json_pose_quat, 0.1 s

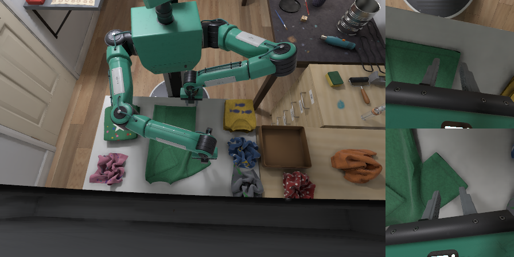R 659 94 64, 0 -1 -100, 18 98 -1, 36. L 349 79 66, -1 0 -100, 18 98 0, 39. Base. Camera 857 22 970, -37 4 -93, 14 99 -1
{"right": {"position": [0.659, 0.094, 0.064], "rotation": [0.000, 0.090, 0.996, -0.004], "gripper": 0.036}, "left": {"position": [0.349, 0.079, 0.066], "rotation": [0.005, -0.089, -0.996, 0.001], "gripper": 0.039}, "base": [0.000, 0.000, 0.000]}

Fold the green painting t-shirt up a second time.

{"right": {"position": [0.659, 0.094, 0.044], "gripper": 0.039}, "left": {"position": [0.350, 0.081, 0.046], "gripper": 0.032}}
